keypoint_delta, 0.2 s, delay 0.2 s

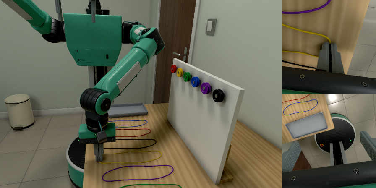R -241 -9 723, 0 100 0, -100 0 -9, 110. L -126 429 482, 0 100 0, -98 0 -18, 2. Camera 1241, 1 37 93, 100 -4 0

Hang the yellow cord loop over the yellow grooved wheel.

R500500500 L501497501505501500496501499
